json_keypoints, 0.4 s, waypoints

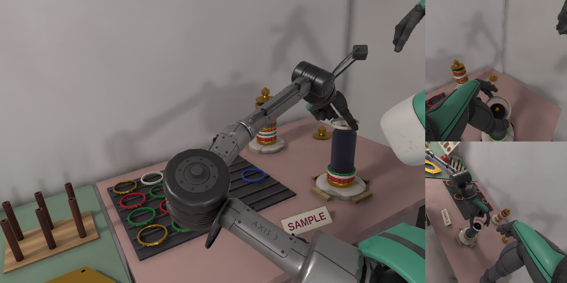R 420 -198 365, 0 -1 -100, 87 50 -1, 96, tips 15 -12 123, 21 106 124, 4 106 125, -13 107 122, -28 104 102. L 519 -81 198, -16 -57 -81, -93 36 -7, 66, tips 18 -13 126, 24 -97 126, 3 -90 126, -10 -40 66, -21 -39 59. Base. Camera -43 504 507, 84 -35 -41, -41 -91 -9
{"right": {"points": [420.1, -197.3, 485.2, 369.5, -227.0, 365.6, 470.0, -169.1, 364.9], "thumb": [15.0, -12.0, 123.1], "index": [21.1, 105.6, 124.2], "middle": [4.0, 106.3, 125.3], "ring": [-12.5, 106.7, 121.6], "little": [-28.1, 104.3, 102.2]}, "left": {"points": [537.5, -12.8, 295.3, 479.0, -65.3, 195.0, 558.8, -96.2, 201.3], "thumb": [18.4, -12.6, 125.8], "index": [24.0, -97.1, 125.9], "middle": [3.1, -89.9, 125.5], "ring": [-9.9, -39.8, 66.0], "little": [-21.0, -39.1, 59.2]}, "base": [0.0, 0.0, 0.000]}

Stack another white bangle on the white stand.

{"right": {"points": [420.4, -197.0, 485.1, 369.8, -226.8, 365.4, 470.3, -168.9, 364.7]}, "left": {"points": [536.7, -12.1, 225.4, 485.0, -67.2, 125.6, 551.0, -92.8, 130.8], "thumb": [18.1, -18.1, 125.7], "index": [24.1, -97.9, 125.7], "middle": [3.5, -85.0, 125.3], "ring": [-10.2, -40.5, 66.1], "little": [-20.7, -39.1, 59.1]}}
